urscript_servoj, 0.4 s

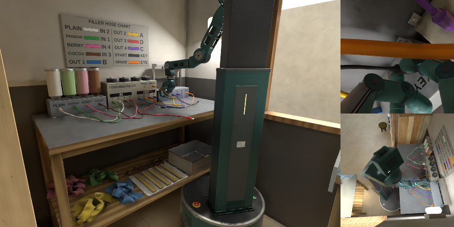R joints -43 21 62 1 -90 13, 443 316 46, 48 28 -83, 72 42 56, 19, tips 0 29 106, 11 6 149, -10 6 149. Torso joints 792. Base. Camera -1029 522 298, 95 -17 -25, -17 -99 1
servoj([-0.7499, 0.3740, 1.0837, 0.0224, -1.5642, 0.2207])
rq_move(222)
set_thumb([0.000, 0.029, 0.106])
set_index([0.011, 0.006, 0.149])
set_middle([-0.010, 0.006, 0.149])
set_torso([0.792])
set_base([0.000, 0.000, 0.0000])

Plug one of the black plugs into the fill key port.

servoj([-0.7517, 0.3760, 1.0803, 0.0204, -1.5607, 0.2233])
rq_move(249)
set_index([0.007, 0.004, 0.145])
set_middle([-0.006, 0.004, 0.145])
set_base([0.000, 0.000, -0.0001])
